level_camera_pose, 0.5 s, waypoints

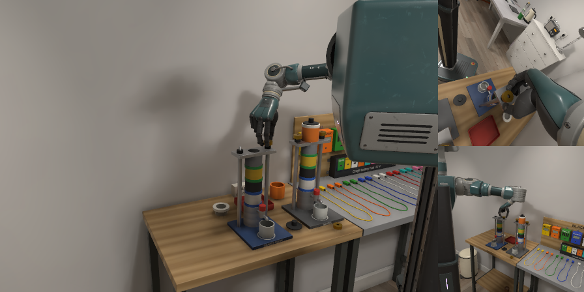R 154 297 1040, 0 100 1, -50 1 -87, 31, tips 15 23 124, 24 68 125, 6 69 125, -10 43 56, -22 41 51. Base. Camera 595, 0 29 96, 100 1 0
R539574510500600501450501413031t500500500i500500500m500500500r500500500l500500500 B500500500

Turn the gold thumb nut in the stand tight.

R539574510500600501560501420031t500501500i500502500m500501500r500498507l501498506
